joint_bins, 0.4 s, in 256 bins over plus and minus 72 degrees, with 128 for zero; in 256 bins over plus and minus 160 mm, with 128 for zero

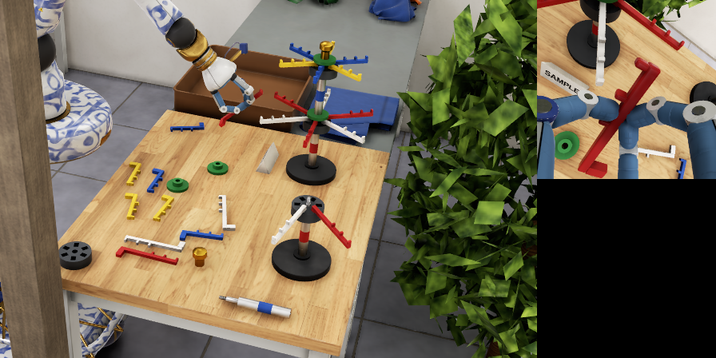R joints 10 19 24 123 49 -8 41, 593 107 232, 69 14 -71, 15 -99 -6, 6, tips 0 -16 132, 5 6 131, -7 6 130. Torso joints 588. Base. Camera 1036 -1544 1132, -19 82 -55, 96 27 7

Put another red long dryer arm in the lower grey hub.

156 134 157 135 118 91 171 0 128 128 128 128 128 128 128 128 128 128 128 128 128
